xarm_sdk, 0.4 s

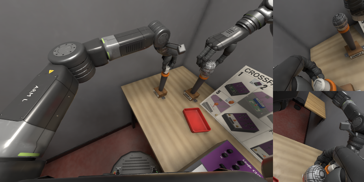R 416 -320 320, 0 0 -100, -8 100 0, 43, tips 15 18 124, 24 76 125, 6 76 125, -10 43 56, -22 42 51. L 523 -191 225, 0 0 -100, -60 80 0, 23, tips 15 -26 125, 24 -64 126, 6 -63 125, -10 -43 56, -22 -42 51. Base. Head -2 49. Camera 78 -6 563, 64 -2 -76, -3 -100 0
right.set_servo_cartesian([415.5, -319.5, 319.8, -180.0, 0.1, -175.4])
right.set_gripper_position(381)
right.move_thumb(15.3, 17.6, 123.9)
right.move_index(23.9, 75.6, 125.0)
right.move_middle(6.1, 75.7, 125.2)
right.move_ring(-10.0, 43.1, 55.7)
right.move_little(-22.0, 41.8, 50.7)
left.set_servo_cartesian([522.6, -190.8, 225.4, 179.9, -0.2, -143.4])
left.set_gripper_position(203)
left.move_thumb(14.7, -25.6, 124.6)
left.move_index(23.8, -63.6, 125.5)
left.move_middle(5.7, -63.4, 125.5)
left.move_ring(-10.1, -42.9, 56.0)
left.move_little(-21.9, -41.6, 51.1)
base.move(0.0, 0.0, 0.0)
head.move(-1.9, 48.9)

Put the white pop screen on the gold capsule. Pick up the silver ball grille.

right.set_servo_cartesian([422.3, -310.9, 319.3, -180.1, 0.1, -175.0])
right.set_gripper_position(250)
right.move_thumb(16.1, 30.4, 121.9)
right.move_index(23.1, 69.0, 124.0)
right.move_middle(6.1, 69.4, 123.8)
right.move_ring(-10.1, 43.3, 55.6)
right.move_little(-21.7, 41.8, 50.6)
left.set_servo_cartesian([521.9, -191.0, 225.2, 179.8, -0.2, -143.4])
left.set_gripper_position(268)
left.move_thumb(14.8, -22.4, 124.9)
left.move_index(24.0, -68.0, 125.6)
left.move_middle(5.7, -67.7, 125.6)
left.move_ring(-10.2, -43.2, 55.9)
left.move_little(-21.2, -40.8, 51.8)
head.move(-2.1, 48.9)
